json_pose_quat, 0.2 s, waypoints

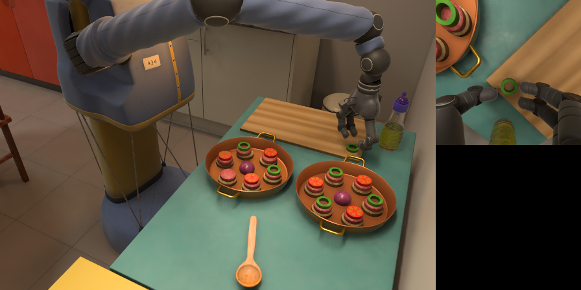R 865 119 47, 0 0 -100, -82 58 1, 37, tips 0 -31 159, 15 29 160, -15 29 160. Base. Camera 1136 -894 729, -51 63 -59, 78 62 0
{"arm": {"position": [0.865, 0.119, 0.047], "rotation": [0.001, 0.461, -0.888, -0.003], "gripper": 0.037, "thumb": [0.000, -0.031, 0.159], "index": [0.015, 0.029, 0.160], "middle": [-0.015, 0.029, 0.160]}, "base": [0.000, 0.000, 0.000]}

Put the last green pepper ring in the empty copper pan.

{"arm": {"position": [0.865, 0.118, 0.024], "gripper": 0.042, "thumb": [0.000, -0.033, 0.159], "index": [0.015, 0.032, 0.160], "middle": [-0.015, 0.032, 0.160]}}
